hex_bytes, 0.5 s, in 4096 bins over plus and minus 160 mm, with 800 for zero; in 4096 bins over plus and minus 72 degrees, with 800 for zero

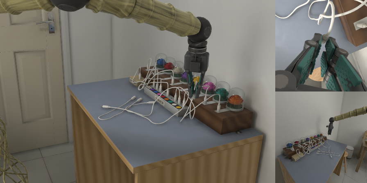R 217 425 1139, 3 100 7, 95 -1 -30, 11. Base. Camera 591, 1 35 94, 100 -1 0

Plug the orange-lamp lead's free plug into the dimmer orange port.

C1F27D81179E8B0AA0FFF800800800
